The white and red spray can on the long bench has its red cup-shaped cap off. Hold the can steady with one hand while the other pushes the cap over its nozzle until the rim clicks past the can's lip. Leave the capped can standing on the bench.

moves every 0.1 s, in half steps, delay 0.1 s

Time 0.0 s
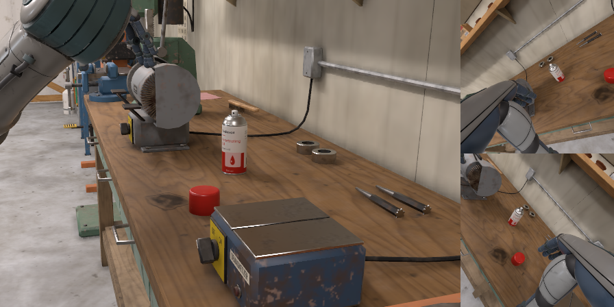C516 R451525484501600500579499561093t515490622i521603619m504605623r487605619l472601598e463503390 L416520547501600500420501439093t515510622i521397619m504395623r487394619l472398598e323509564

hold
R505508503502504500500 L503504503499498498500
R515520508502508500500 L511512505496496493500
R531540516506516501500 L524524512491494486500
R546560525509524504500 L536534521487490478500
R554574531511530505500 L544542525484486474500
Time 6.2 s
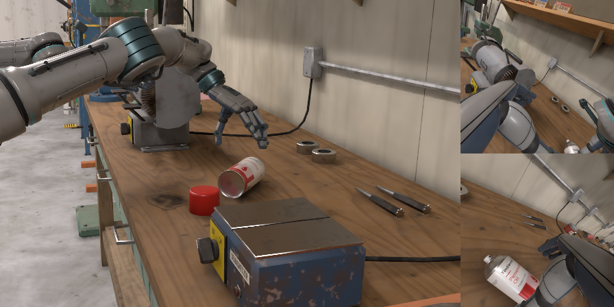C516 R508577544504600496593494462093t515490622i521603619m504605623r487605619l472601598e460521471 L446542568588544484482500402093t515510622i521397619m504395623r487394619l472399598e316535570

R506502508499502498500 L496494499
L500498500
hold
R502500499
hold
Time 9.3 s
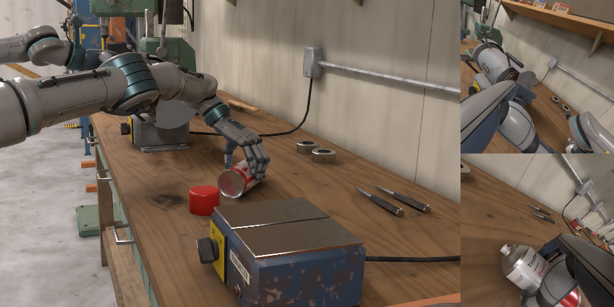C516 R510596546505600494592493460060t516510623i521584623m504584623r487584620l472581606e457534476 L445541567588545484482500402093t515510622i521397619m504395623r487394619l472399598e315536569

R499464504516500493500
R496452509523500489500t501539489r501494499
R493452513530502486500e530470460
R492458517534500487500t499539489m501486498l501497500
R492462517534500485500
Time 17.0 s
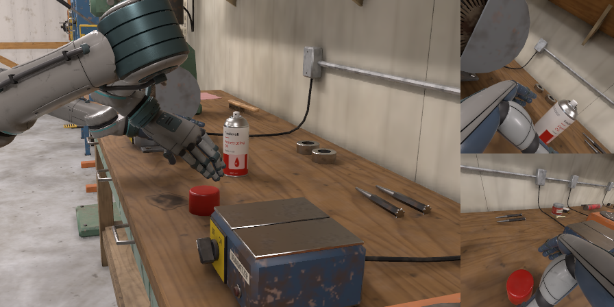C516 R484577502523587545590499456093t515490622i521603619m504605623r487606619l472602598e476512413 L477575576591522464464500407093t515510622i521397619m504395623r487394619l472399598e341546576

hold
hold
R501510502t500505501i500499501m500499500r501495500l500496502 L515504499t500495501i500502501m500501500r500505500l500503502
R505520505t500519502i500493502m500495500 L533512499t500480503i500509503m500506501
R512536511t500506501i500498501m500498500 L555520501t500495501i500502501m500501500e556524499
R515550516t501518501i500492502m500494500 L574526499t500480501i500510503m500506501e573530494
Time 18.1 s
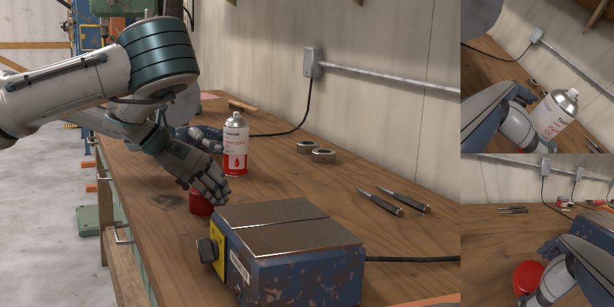C516 R488593508522587544590500456084t515500623i521599620m504600623r488601619l472598601e479519423 L501583574591521464464500407083t515500623i521404621m504400623r488399619l472402600e367553573

R503512505l500501499 L520506494t500503499
R501506502 L509502498
L502500499
hold
L500500500
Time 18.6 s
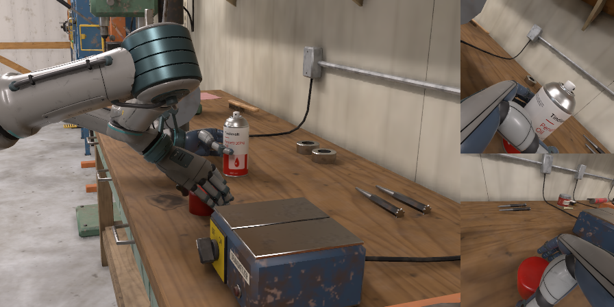C516 R489596509522587545590500456090t515495622i521599620m504600623r488601619l472598600e480520424 L505584573591521465464500407089t515505622i521401620m504400623r488399619l472402600e370554572

Rt500505500i500496501m500495500r500494500l500496502 Lt500494500i500505501m500506500r500506500l500504502
Rt500511500i500491503m500489500r500488500l500491504 Lt500488500i500511502m500512500r500512500l500509504
Ri500491502m500489500r500488500l500491504 Lt500488500m500512500r500512500l500509504
Rt500510500i500491502m500489500r500488500l500490504 Lt500489500i500510502m500512500r500511500l500510504
Rt500509500i500490501m500489500r500488500l500490503 Lt500491500i500517501m500512500r500512500l500510503
Rt500508500i500486501m500488500r500488500l501489503 Lt500493500i500504500m500501500r500512500l501511503
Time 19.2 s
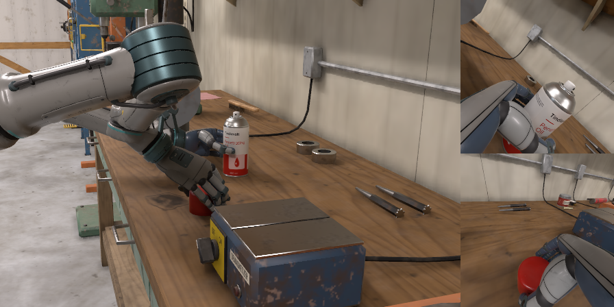C516 R489595509522587545590500456069t515506622i521590623m504589623r488588619l472589604e480520424 L505584573591521465464500407066t515493622i521411623m504413623r488412620l472411604e370554572

Rt500499500i500501500r500489500l501489502 Lt500501500m500499500r500500499l500503501
Rt500502500i500502500m500500499r500501500l500501500 Lt500492500i499500500m500499500r500500499
Rt500511499i500501500l500504499 Lt500487499i499506500m500503499r500502500
Rt500516498i500493500m501501499 Lt500487499r500503500l500499500
R500498500t500512499m501497500 Lt500484498i500513500m500508499l500504501
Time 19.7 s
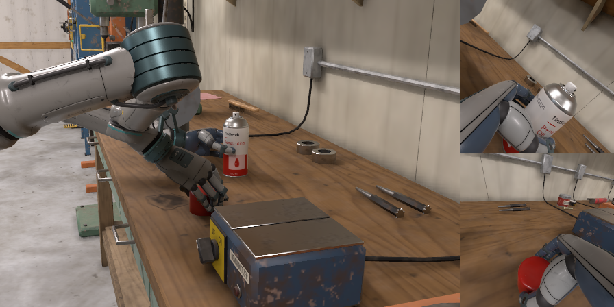C516 R489595509522587545590500456061t516510623i521587623m503585623r488580620l473582606e480520424 L505584573591521465464500407061t515492623i521416623m504416623r487416619l472418606e370554572

R500492502500498500500t500513498i500487500m501489499r500496500l500496501 Lt500484498l500505501
R501482504500496500500t500513498m500488499r500495500l500495501
R505460515500488500500t500514498r500495500l500495501 Li500511500r500503500
R507438530502478500500t500515498m500491499 Lt500483498l501501500
R511424548502470500500
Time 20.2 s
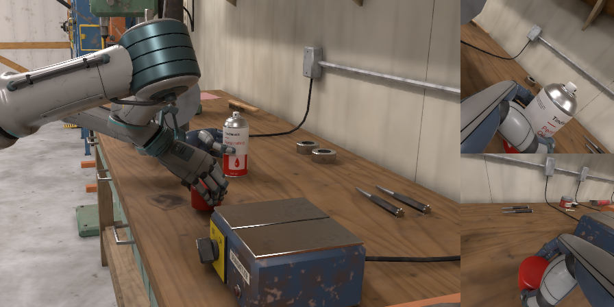C516 R489591510520587546592500460057t516510622i521582623m504582623r488577620l473578607e479518422 L505584573591521465464500407060t516492623i521418623m504417623r487417619l472422607e370554572

R517418559500466502500e495490486
R518416566500464502500e497494495
R519416568500464500500e497494503 Lt500483497l500498500
R519416568502464499500
R517418568502464500500
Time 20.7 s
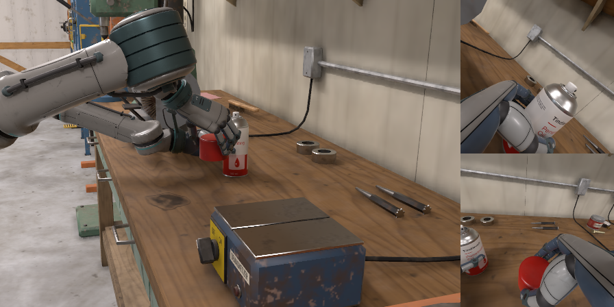C516 R493569526505587549600500490056t516511623i521582623m504582623r488577620l473577607e478515420 L505584573591521465464500407060t516492623i521418623m504417623r487417619l473421607e370554572

R520428572502464500500
R522442581502464499500
R524464592502466499500
R526484599502468500500
R527496603500468500500
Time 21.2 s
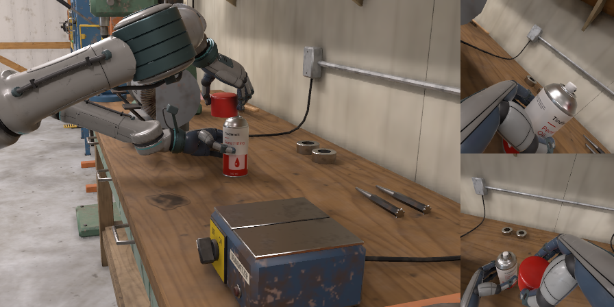C516 R499551551487587548596500527056t516511623i521582623m504582623r488577620l473577607e477515435 L505584573591521465464500407060t516492623i521417623m504417623r487417619l473419607e370554572

R525498602502468499500
R519500585502476499500
R517502561502484499500
R509502533502490500500
R503504513
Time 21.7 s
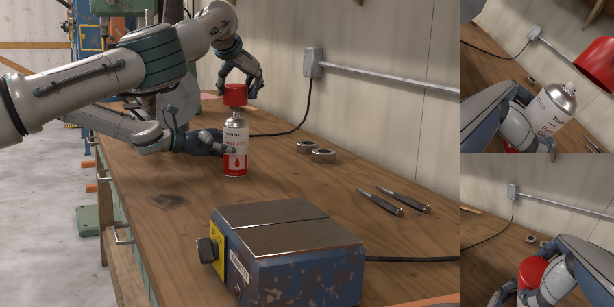C516 R504551571476587544588500547056t516511623i521582623m504582623r488577620l473577607e472521454 L505584573591521465464500407060t516492623i521417623m504417623r487417619l473419607e370554572

R501502504
hold
hold
hold
R500510498498500500500t500519496i499490500m500491499r500497499 Lt499479496i500512499m500507499r501504500l500501500
R500522498496500499500t501532492i499483499m500487498r500496499 Lt500466492i500519498m500511499r501505500l500502500
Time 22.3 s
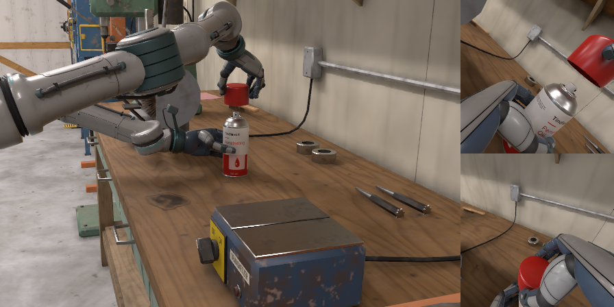C516 R504551573475586544587500549056t516511623i521582623m504582623r488577620l473577607e471522456 L505584573591521465464500407060t516492623i521417623m504417623r487417619l473419607e370554572

R500534500494500499500t502539488i499479498m500485497r500495499 Lt501459488i499523497m500513498r501506500
R500542500494500499500t502540487i500477497m500483497l500499500 Lt502458487i499525497m500515498l499500500
R500542500496500499500l500498500 Lt502458487m500515497r500507500l500504501
R502534499
R502528499498500500500i499478497m501483496
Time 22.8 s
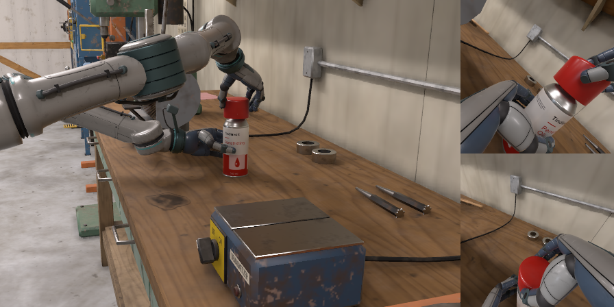C516 R504560573476588540587501549055t516511623i521581623m503581624r487576619l473576607e472525456 L505584573591521465464500407058t515491623i521418623m504418623r488417619l472421607e370554572

R500522500
R498518501
R500520500t500542486 L500500500498500500500
R502526500
R502530500
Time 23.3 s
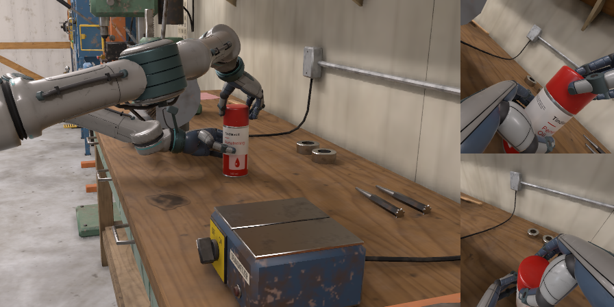C516 R504564573476589540587501549057t518510623i522582623m504582624r487576619l473575607e472526456 L505584573591521465464501407058t515491623i521418623m504418623r487417620l472422607e370554572

R502532500t498542486
R501534502t500542486i499476497r500495500
R501534502497502503500
hold
hold
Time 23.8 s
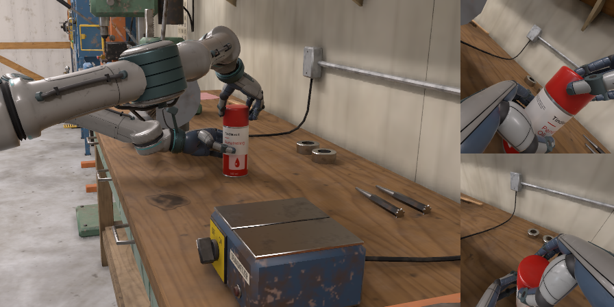C516 R504564573476588541587500549057t520510623i523582623m504582623r487575619l473575607e473527456 L505584573591521465464501407058t515491623i521418623m504417623r487417620l472422607e370554572

R501522502t499542486r501494499
R501512502
R500502502
R500494500
R500494500
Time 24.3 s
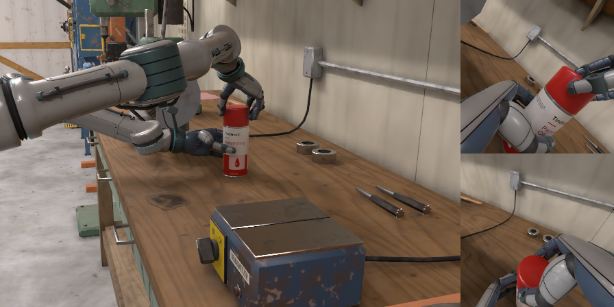C516 R504564573476589540587502549057t520510623i523582623m504582623r487575619l473575607e472526456 L505584573591521465464501407058t515491623i521418623m504418623r487417620l472422607e370554572

R500494500
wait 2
R500498500t500523496i499488500m500491499r500497500 Lt500477496i500513499m500507499r500503500l500501500
R500500498t501500500i501500500m500499500r500499500 Lt500499500i500499500m500499500r500499500l500499500
Rt500498500i500502500m500502500r500502500l500502500 Lt500502500i500498500m500498500r500498500l500498500
Rt500496500i500504500m500504500r500504500l500504500 Lt500504499i500496500m500496500r500496500l500496499
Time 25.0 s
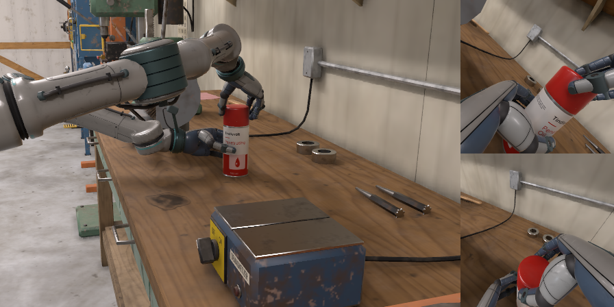C516 R504564573476589540587502549059t519509624i522583623m504583624r487576620l473575607e472526456 L505584573591521465464500407060t516492623i521418623m504417623r487417620l472422607e370554572

R500502500t499491498i499510499m500510499r501512500l501513497 Lt500509498i500491499m500490499r500490500l501490497
R500500500t498480497i499520496m500521499r500526499l500522492 Lt500520497i500479495m500479499r500479500l500481493
R500496498t497482498i499516496r500526499 L495498503t499516499i500483496m500482500r500484500l500484494
R501486494t497490499l499512495 L486494505t499509500
R505468489t498499500l499506497 L466488506t500500501r500497499l499494497
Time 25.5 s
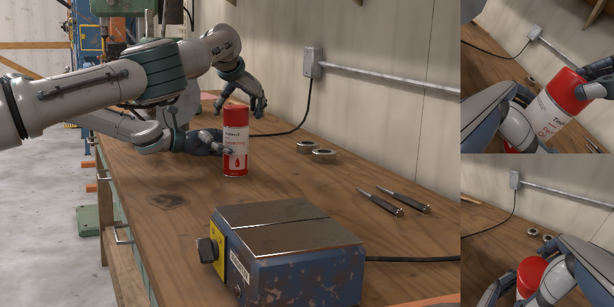C516 R504563572476589540587502549093t516489622i522602619m504604623r487603619l473597601e472525456 L504584574591521465464500407093t515512621i521397619m504397623r487397620l472403601e369553573

R505448481r500501500 L445482508
R499430469 L424474507
R491422459 L413468504t500499500
R483430449 L416470501
R480442444 L430476502
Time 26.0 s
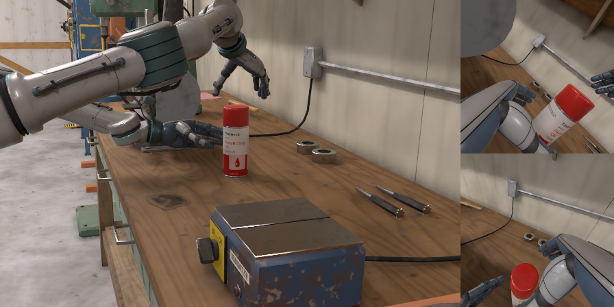C516 R505548566476589540587502549093t515490622i521604619m504606623r487606619l472601599e473518450 L488579575591521465465500407093t515510622i521396619m504395623r487395619l472399599e353549576

R483464457 L458486503
R489482475 L481494502
R496494489
L500500502
hold
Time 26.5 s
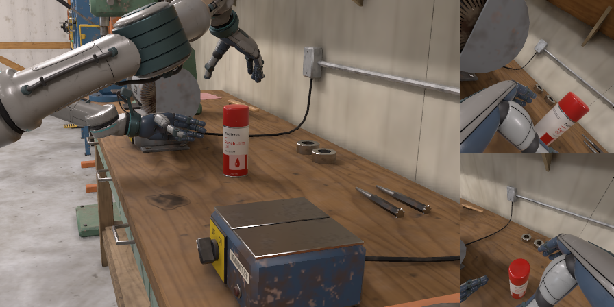C516 R501539556476589540587502549093t515490622i521604619m504606623r487606619l472601599e475513439 L477575576591521465464500407093t515510622i521396619m504395623r487395619l472399599e342546577

hold
hold
hold
hold
hold
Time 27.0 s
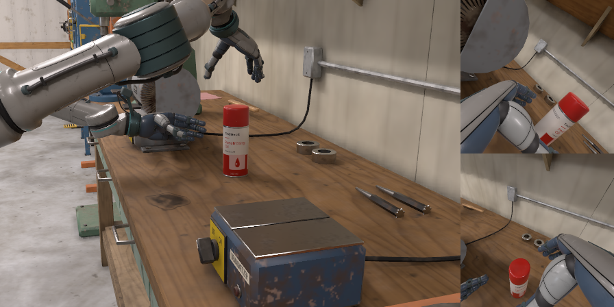C516 R501539556476589540587502549093t515490622i521604619m504606623r487606619l472601599e475513439 L477575576591521465464500407093t515510622i521396619m504395623r487395619l472399599e342546576

hold
hold
hold
hold
hold
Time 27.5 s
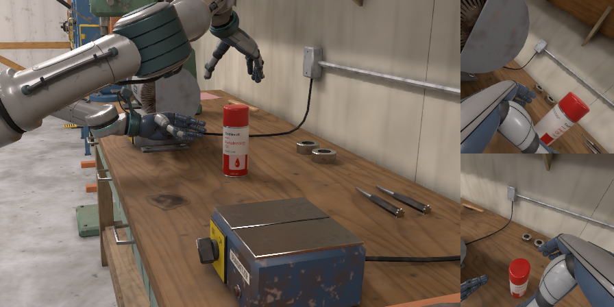C516 R501539556476589540587502549093t515490622i521604619m504606623r487606619l472601599e475513439 L477575576591521465464500407093t515510622i521396619m504395623r487395619l472399599e342546576

done
